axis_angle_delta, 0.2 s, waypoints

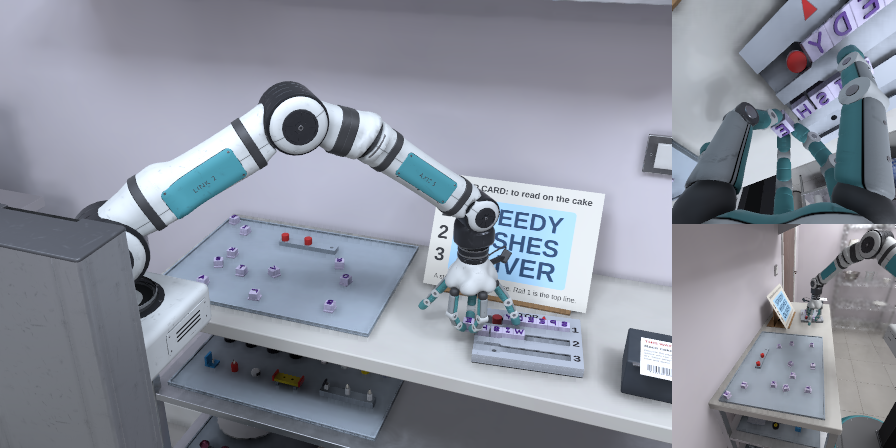R 473 -510 42, 0 -2 -100, -100 -8 0, 18, tips 0 -17 146, 90 -30 145, 10 14 146, -10 14 146, -100 -33 140. Base. Camera -716 -707 860, 83 34 -45, 37 -93 -2

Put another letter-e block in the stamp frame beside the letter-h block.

position: 0.2 -1.7 0.0; rotation: -0.99 -0.11 -0.08 2.3; gripper: 0.4; thumb: 0.0 1.2 -0.7; index: 0.0 0.0 0.0; middle: -0.1 -1.1 -0.5; ring: 0.2 -1.1 -0.5; little: -0.1 0.0 0.0
base: 0.0 0.0 0.0
